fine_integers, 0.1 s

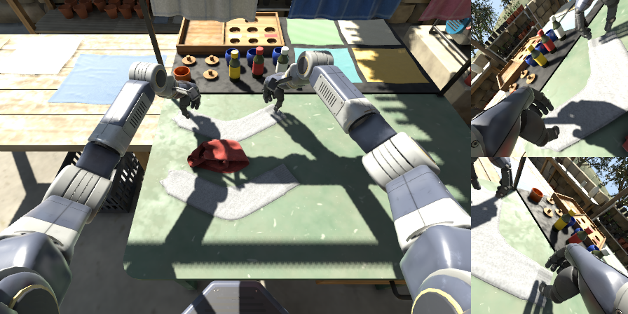R 714 -125 853, 0 0 -100, 87 50 0, 32, tips 15 23 125, 21 70 126, 4 71 125, -12 71 121, -27 73 109. L 685 149 847, 2 0 -100, -91 41 -1, 32, tips 15 -23 124, 21 -71 125, 4 -71 126, -12 -71 122, -28 -73 109. Base. Head 0 55. Camera 107 0 1401, 57 0 -82, 0 -100 0
71439,-12509,85264,15710,27187,38,3241,1513,2318,12454,2065,7040,12574,409,7077,12531,-1239,7068,12112,-2720,7303,10883,68517,14884,84694,-16952,26264,-100,3212,1476,-2347,12436,2101,-7051,12492,397,-7067,12553,-1240,-7067,12162,-2763,-7283,10891,0,0,0,2,9577

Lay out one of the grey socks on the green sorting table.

71430,-12530,85235,15712,27190,41,3240,1535,2387,12464,2072,6995,12532,393,7052,12543,-1236,7075,12109,-2714,7321,10884,68110,15191,84009,-17110,26321,13,3237,1450,-2323,12393,2099,-7068,12495,398,-6992,12471,-1242,-7111,12165,-2755,-7268,10890,-10,-1,0,-4,9571
